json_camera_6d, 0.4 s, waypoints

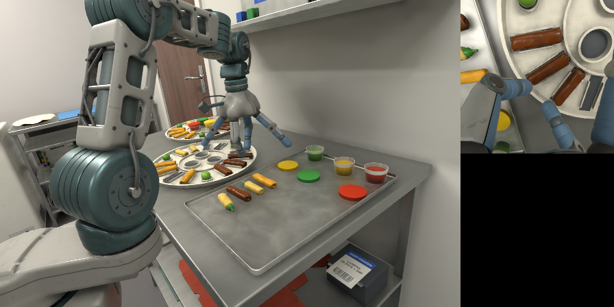R 39 -17 731, 14 92 37, 36 -40 84, 26, tips 0 -22 158, 122 0 139, 0 22 158, -121 0 141. Base. Camera 320, -14 -92 -37
{"arm": {"position": [0.039, -0.017, 0.731], "rotation": [-0.923, -0.016, 0.385, 0.360, -0.396, 0.845], "gripper": 0.026, "thumb": [0.000, -0.022, 0.158], "index": [0.122, 0.000, 0.139], "middle": [0.000, 0.022, 0.158], "ring": [-0.121, 0.000, 0.141]}, "base": [0.000, 0.000, 0.000]}

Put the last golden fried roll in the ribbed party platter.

{"arm": {"position": [0.067, 0.014, 0.652], "rotation": [-0.669, -0.190, 0.719, 0.730, -0.347, 0.588], "gripper": 0.026, "thumb": [0.000, -0.023, 0.158], "index": [0.123, 0.000, 0.139], "middle": [0.000, 0.022, 0.158], "ring": [-0.123, 0.000, 0.138]}, "base": [0.000, 0.000, 0.000]}
